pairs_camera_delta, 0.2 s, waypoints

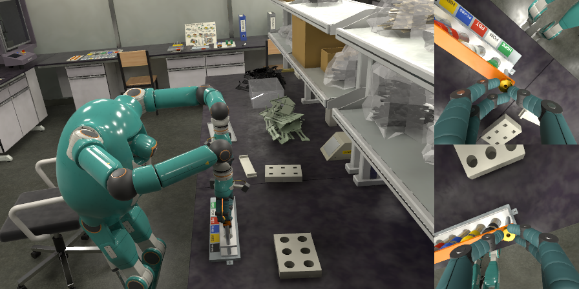R 34 231 1238, 10 90 42, -31 43 -85, 11, tips 0 -13 142, 12 9 143, -12 21 147. L 29 83 1561, 8 90 42, -57 -30 76, 4, tips 0 10 141, 12 -19 147, -12 -1 141. Base. Camera 1702, -8 -91 -42

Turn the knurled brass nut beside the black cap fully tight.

R: position x=-4 y=+4 z=+2 rotation rx=-0.2 ry=-0.3 rz=+0.8 grip=+27 thumb thumb_x=+0 thumb_y=-15 thumb_z=+4 index index_x=+0 index_y=+21 index_z=+5 middle middle_x=+0 middle_y=+3 middle_z=+0 | L: position x=-3 y=+5 z=+0 rotation rx=-0.2 ry=-0.2 rz=+0.1 grip=+12 thumb thumb_x=+0 thumb_y=+8 thumb_z=+2 index index_x=+0 index_y=-6 index_z=+0 middle middle_x=+0 middle_y=-11 middle_z=+2 | base forward=+0 left=+0 turn_left=+0.0
